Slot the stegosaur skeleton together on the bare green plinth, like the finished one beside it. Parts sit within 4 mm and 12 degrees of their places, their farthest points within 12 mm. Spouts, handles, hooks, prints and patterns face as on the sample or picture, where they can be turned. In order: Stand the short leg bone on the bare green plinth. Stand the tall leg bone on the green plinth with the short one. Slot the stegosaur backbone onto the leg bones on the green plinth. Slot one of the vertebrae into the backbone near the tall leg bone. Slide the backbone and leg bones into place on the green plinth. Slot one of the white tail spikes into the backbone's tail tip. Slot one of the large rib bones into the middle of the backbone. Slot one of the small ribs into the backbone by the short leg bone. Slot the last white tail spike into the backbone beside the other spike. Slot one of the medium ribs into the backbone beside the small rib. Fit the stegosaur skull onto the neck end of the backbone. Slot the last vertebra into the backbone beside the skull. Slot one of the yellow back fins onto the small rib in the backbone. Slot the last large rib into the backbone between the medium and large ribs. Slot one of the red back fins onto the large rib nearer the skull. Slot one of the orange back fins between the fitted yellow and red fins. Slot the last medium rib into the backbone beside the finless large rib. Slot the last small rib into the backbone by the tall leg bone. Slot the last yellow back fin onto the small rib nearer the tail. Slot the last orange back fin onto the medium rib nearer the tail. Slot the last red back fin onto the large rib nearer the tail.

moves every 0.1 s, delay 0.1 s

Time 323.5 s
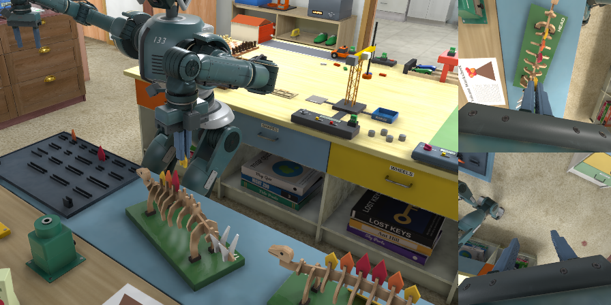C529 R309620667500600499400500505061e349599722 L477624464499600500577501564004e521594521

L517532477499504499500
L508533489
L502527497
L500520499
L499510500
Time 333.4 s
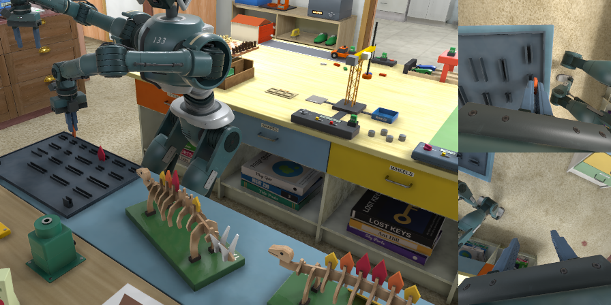C529 R309620668500600499400500505061e349599722 L366673597499600500578501563005e419596551

L533481463
L535483460500501499500
L536483459e541484466
L536484459e544485469
L536484459e546487472
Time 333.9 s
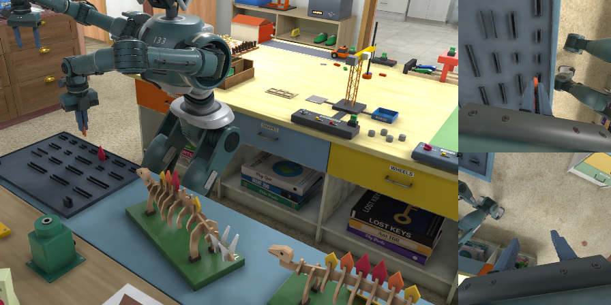C529 R309620668500600499400500505061e349599722 L381664579499600500578501562005e436587532

L535484459
L535484459
L536484459
L536484459
L535484459500501499500
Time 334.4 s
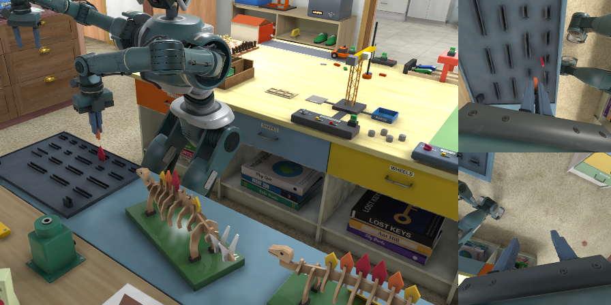C529 R309620668500600499400500505061e349599722 L401655555499600500578501562005e462582519

L535484459e553500492
L535484459e552501496
L535484459e550504499
L535484459
L535483459
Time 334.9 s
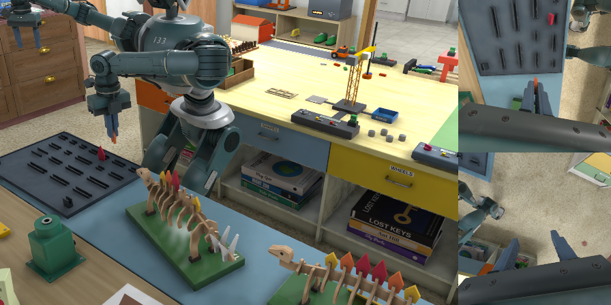C529 R309620668500600499400500505061e349599722 L417647535499600500579500561005e490584515

L535484459
L535484458499501500500
L535484458
L535483459e528507509
L535484459
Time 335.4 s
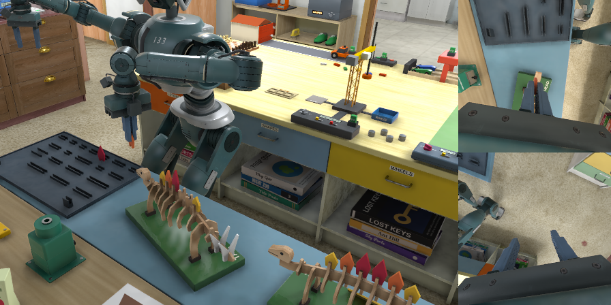C529 R309620668500600499400500505061e349599722 L437637511499600500580501561005e511591517

L535483459
L535484458
L535484458
L536485459
L536487458499501499500
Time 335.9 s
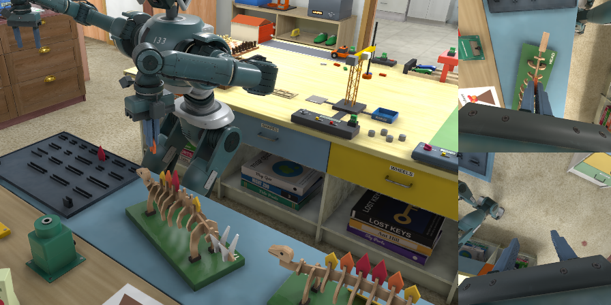C529 R309620668500600499400500505061e349599722 L456629489499600500580501561005e521595521

L536491457
L535496458
L534506460e499499499
L530517464e499500499
L521526474e500503499
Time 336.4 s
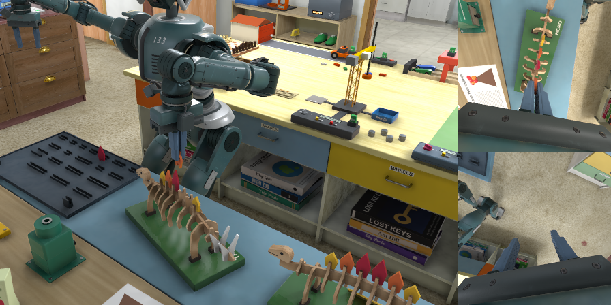C529 R309620668500600499400500505061e349599722 L474627468499600500580501560005e523596521

L512530485
L505525493
L501518498
L499510500
hold
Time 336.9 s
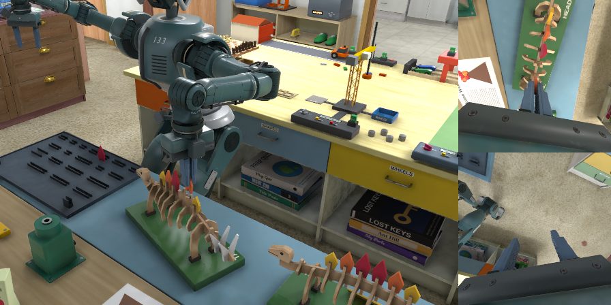C529 R309620668500600499400500505061e349599722 L478639462499600500580501560005e524598521

hold
hold
L500502500501500500500
L500504501
L500507501
L500508501
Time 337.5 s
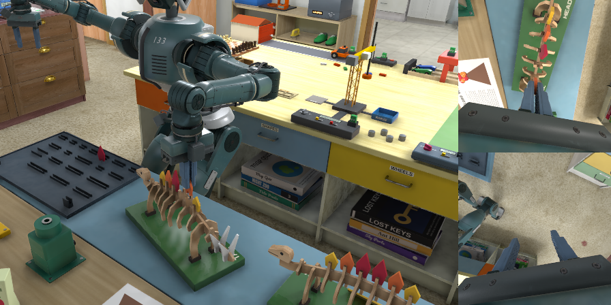C529 R309620667500600499400500505061e349599722 L478641462499600500580500560005e524599521

L500509500
L500509500
L500509500
L500510500
L500509500
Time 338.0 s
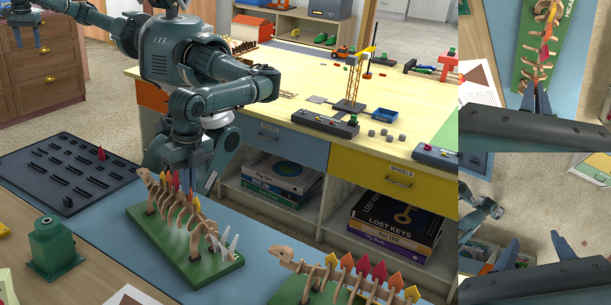C529 R309620668500600499400500505061e349599722 L478645462500600500580500560005e524600521

L500507500
hold
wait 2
L501505499
L502505498
L502503498
